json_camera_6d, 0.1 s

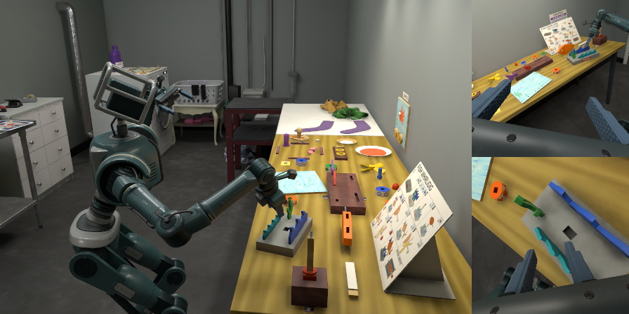R 131 171 1360, 26 62 74, 54 54 -65, 42. L -244 -237 1881, 77 43 -48, -63 63 -45, 110. Base. Camera 709, -3 -95 -32
{"right": {"position": [0.131, 0.171, 1.360], "rotation": [0.797, -0.570, 0.200, 0.545, 0.535, -0.646], "gripper": 0.042}, "left": {"position": [-0.244, -0.237, 1.881], "rotation": [-0.107, -0.648, -0.754, -0.631, 0.631, -0.452], "gripper": 0.110}, "base": [0.000, 0.000, 0.000]}

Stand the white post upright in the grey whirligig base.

{"right": {"position": [0.134, 0.167, 1.357], "rotation": [0.875, -0.474, 0.099, 0.411, 0.619, -0.669], "gripper": 0.042}, "left": {"position": [-0.244, -0.237, 1.881], "rotation": [-0.107, -0.648, -0.754, -0.631, 0.631, -0.452], "gripper": 0.110}, "base": [0.000, 0.000, 0.000]}
